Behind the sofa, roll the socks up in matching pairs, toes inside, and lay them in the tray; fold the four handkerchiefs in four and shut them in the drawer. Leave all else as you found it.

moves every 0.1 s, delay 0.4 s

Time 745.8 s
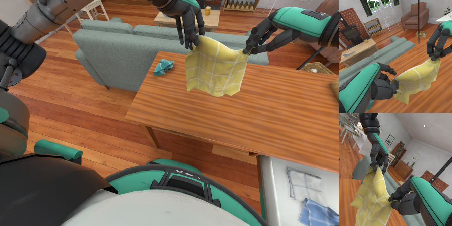C561 R556553330469588536455453576000t512541624i523547625m504552626r488547621l472549609e627532223 L518554340530594483451500413000t519443618i521404626m504456624r488453622l472451609e412536308 E515554

Li500502500
hold
hold
hold
hold
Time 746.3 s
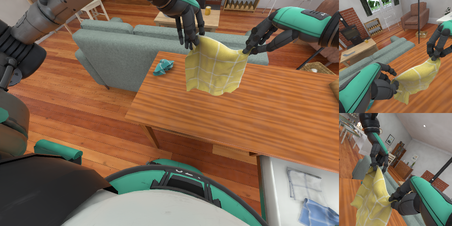C561 R556553330469588536455453576000t512541624i523547625m504552626r488547621l472549609e627532223 L518554340530594483451500413000t519443618i521407626m504456624r488453622l472451609e412536308 E515554

hold
hold
hold
hold
hold
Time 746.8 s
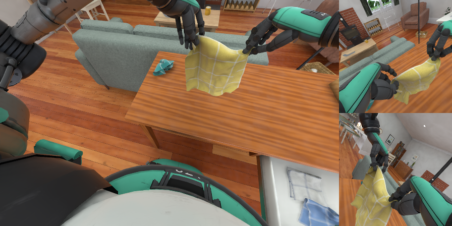C561 R556553330469588536455453576000t512541624i523547625m504552626r488547621l472549609e627532223 L518554340530594483451500413000t519443618i521409626m504456624r488453622l472451609e412536308 E515554

hold
hold
hold
Li500508500
Li502506501
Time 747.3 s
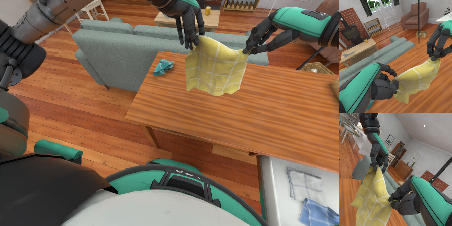C561 R556553330469588536455453576000t512541624i523547625m504552626r488547621l472549609e627532223 L518554340530594483451500413000t519443618i521409626m504456624r488453622l472451609e412536308 E515554

Li503508500
Li502508500
Li501508500
Li500508499
Li500508499
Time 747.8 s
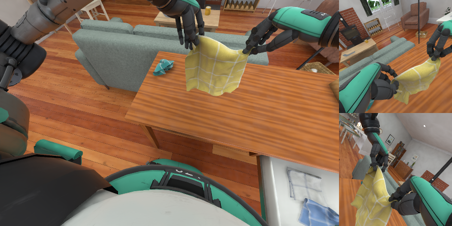C561 R556553330469588536455453576000t512541624i523547625m504552626r488547621l472549609e627532223 L518554340530594483451500413000t519443618i522415626m504456624r488453622l472451609e412536308 E515554

Li499508499
Li499508498
Li499508498
Li499508498
Li499508498
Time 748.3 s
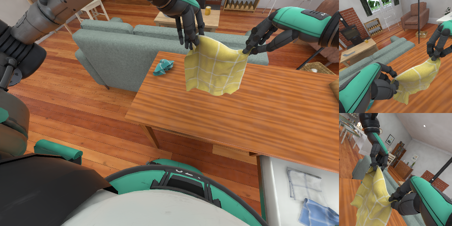C561 R556553330469588536455453576000t512541624i523547625m504552626r488547621l472549609e627532223 L518554340530594483451500413000t519443618i523427625m504456624r488453622l472451609e412536308 E515554

hold
hold
hold
hold
hold
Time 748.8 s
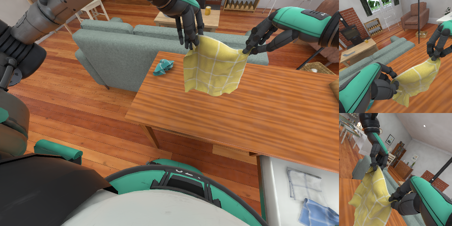C561 R556553330469588536455453576000t512541624i523547625m504552626r488547621l472549609e627532223 L518554340530594483451500413000t519443618i523432624m504456624r488453622l472451609e412536308 E515554

hold
hold
hold
hold
hold
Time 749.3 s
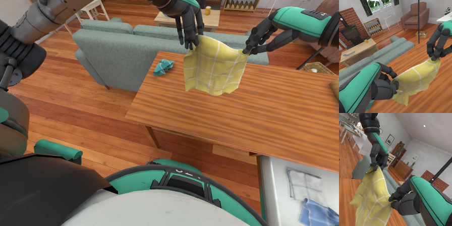C561 R556553330469588536455453576000t512541624i523547625m504552626r488547621l472549609e627532223 L518554340530594483451500413000t519443618i523432624m504456624r488453622l472451609e412536308 E515554

hold
hold
R505499509 L499500507503500501500
R510500518500499500500 L499501515505500503500
R512501522500498500500 L500502519505500503500
R513502522501497499500 L500503520505500503500
